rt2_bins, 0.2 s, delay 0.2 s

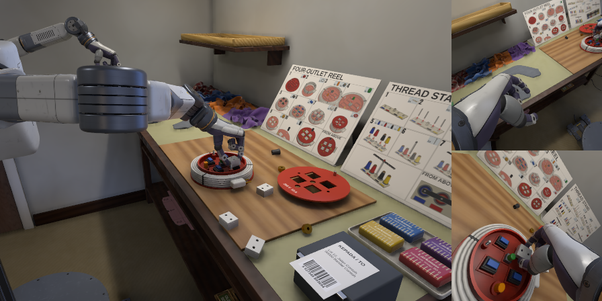R 598 -310 863, 13 -14 -98, 98 -11 15, 13, tips 16 27 124, 16 65 125, 7 45 63, -10 43 56, -22 42 51. L 422 360 1030, -10 -36 -93, -97 23 2, 27, tips 15 -14 124, 21 -77 125, 6 -34 76, -9 -32 67, -20 -34 61. Base. Camera 162 -966 1225, 49 78 -39, 85 -53 0

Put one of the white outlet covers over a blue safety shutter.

0 129 127 127 135 135 128 255 128 128 128 128 128 128 128 128 128 128 128 128 128 128 128 128 128 128 128 128 128 184 128 128 128 128 128 128 128 128 128 128 128 128 128 128 128 128 128 128
